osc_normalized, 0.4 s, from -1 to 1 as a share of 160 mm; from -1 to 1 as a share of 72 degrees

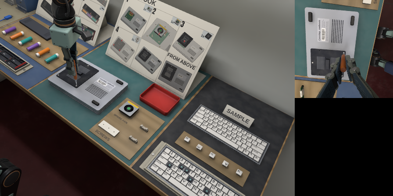R 461 -10 116, 0 -2 -100, -92 -38 1, 11. Base. Camera 21 -596 739, 59 35 -73, 59 -80 9

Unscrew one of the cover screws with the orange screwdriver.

[0.017, -0.004, -0.001, -0.003, -0.001, -0.711, 0.91, 0.000, 0.000, 0.000]
